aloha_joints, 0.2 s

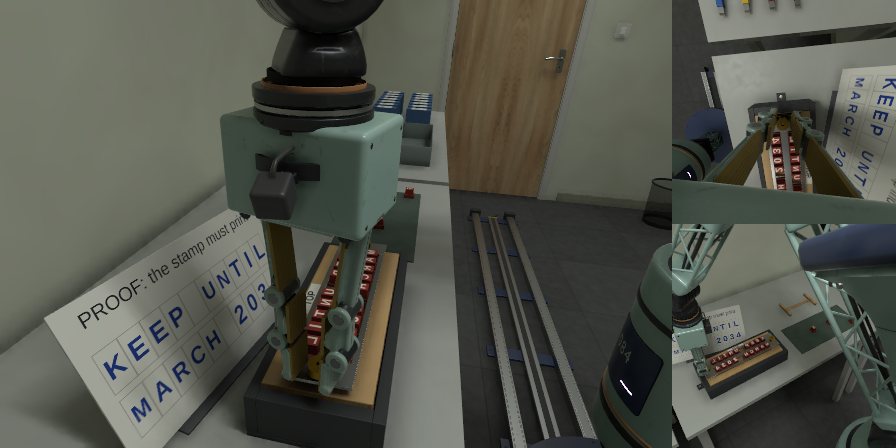R joints -29 29 118 0 33 -48, 595 315 109, 0 0 -100, 97 -23 0, 28. Torso joints 37. Base. Camera 512 624 413, 18 -88 -43, -98 -21 3
[-0.508, 0.498, 2.059, 0.002, 0.584, -0.831, 0.16, 0.037, 0.000, 0.000, 0.000]

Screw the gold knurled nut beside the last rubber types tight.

[-0.512, 0.495, 2.067, 0.002, 0.580, -1.185, 0.16, 0.037, 0.000, 0.000, 0.000]
